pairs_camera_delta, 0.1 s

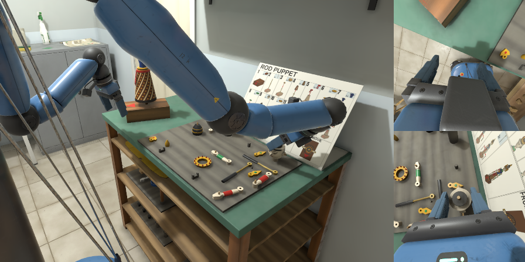R 270 41 899, -41 42 81, 79 -28 54, 52. L -328 -86 1077, 16 78 61, 77 29 -57, 94. Base. Camera 520, 0 -89 -45

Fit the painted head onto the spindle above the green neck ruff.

R: position x=+0 y=-8 z=-4 grip=-10 | L: position x=+0 y=+0 z=+0 | base forward=+0 left=+0 turn_left=+0.0
